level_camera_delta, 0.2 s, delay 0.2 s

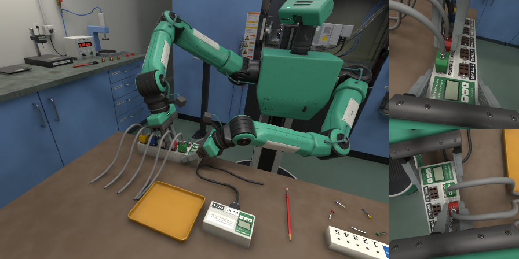R -63 393 592, 30 95 -11, -33 0 -94, 17. L -4 433 598, -75 60 27, 34 0 94, 78. Camera 460, 2 50 87, 100 -3 0

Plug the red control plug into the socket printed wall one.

R499492500500500499483 L497513501500500499490
